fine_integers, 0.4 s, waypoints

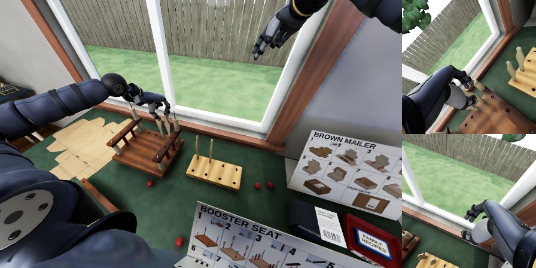R 645 72 551, -1 39 -92, 99 11 3, 26, tips 15 26 124, 24 67 125, 6 67 125, -10 40 66, -21 39 60. L 498 395 300, 10 -5 -99, -94 32 -11, 23, tips 15 -28 124, 23 -66 125, 7 -66 125, -10 -40 66, -21 -39 59. Base. Head 24 46. Camera 124 34 681, 64 29 -71, 41 -91 0
64540,7162,55143,-18793,-21214,-4185,2598,1486,2595,12413,2374,6668,12493,610,6716,12489,-987,4010,6602,-2147,3872,5999,49847,39509,29956,-17930,25110,-1561,2293,1528,-2787,12415,2337,-6573,12499,658,-6585,12488,-966,-4032,6581,-2109,-3909,5913,0,0,0,4262,7956

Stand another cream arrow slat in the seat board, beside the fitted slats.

64563,7165,55130,-18794,-21213,-4187,2594,1495,2529,12380,2373,6674,12492,608,6757,12485,-992,4006,6592,-2123,3867,6006,48995,29009,29013,-11944,28696,-1391,2267,1540,-2779,12413,2339,-6566,12501,662,-6640,12492,-974,-4041,6565,-2121,-3956,5896,-7,0,-5,4264,7956
